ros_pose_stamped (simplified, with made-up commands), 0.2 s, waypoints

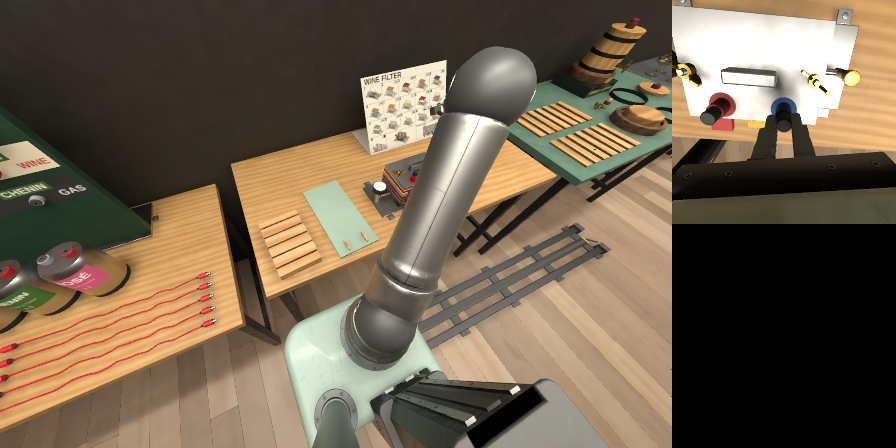R 400 -441 157, -1 0 -100, 16 -99 0, 16. Base. Camera -3 121 677, 51 -23 -83, -41 -91 0
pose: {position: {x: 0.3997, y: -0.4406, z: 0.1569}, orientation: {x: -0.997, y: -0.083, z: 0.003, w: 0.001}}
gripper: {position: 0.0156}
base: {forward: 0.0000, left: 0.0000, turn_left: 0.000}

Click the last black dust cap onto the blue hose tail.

pose: {position: {x: 0.3998, y: -0.4406, z: 0.1474}, orientation: {x: -0.997, y: -0.083, z: 0.003, w: 0.001}}
gripper: {position: 0.0000}
base: {forward: 0.0000, left: 0.0001, turn_left: 0.000}
